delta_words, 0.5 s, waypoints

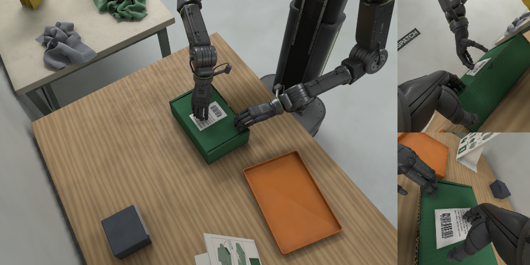R -27 989 662, 7 98 19, -22 20 -95, 71, tips 12 -2 105, 18 81 106, 3 82 105, -10 81 102, -23 81 90. L 101 1022 613, -51 84 -16, 81 54 24, 60, tips 13 -4 104, 18 -76 105, 3 -77 105, -10 -75 102, -22 -74 92. Base. Camera 1872, -5 87 49, 100 6 0

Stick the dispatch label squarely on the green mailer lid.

R right 42 down 5 away 26 tipaway 0 open 2t500500500i500500500m501503502r500499500l500501500 L left 1 down 3 tipright 1 close 4t500500500i499502500m500506501r500500500l500498500 B500500500
